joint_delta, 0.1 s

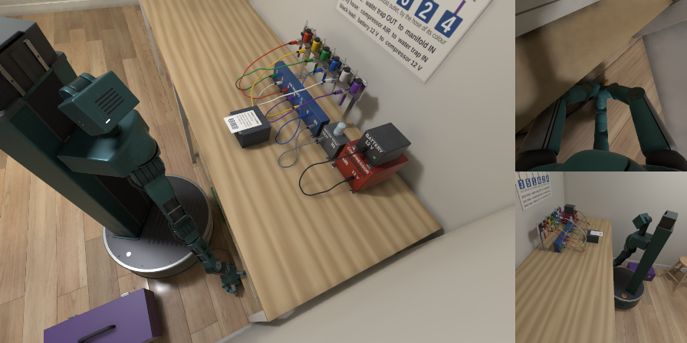R joints 40 17 33 53 -33 25, 429 -277 18, 33 -56 -76, -56 -76 33, 0, tips 0 -10 148, 1 1 144, -10 6 150. Torso joints 95. Base. Camera 441 -419 1432, 3 55 -84, 99 9 9

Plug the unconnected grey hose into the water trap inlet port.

R500503492506502492528t500525482i477486477m534480467 B500500500
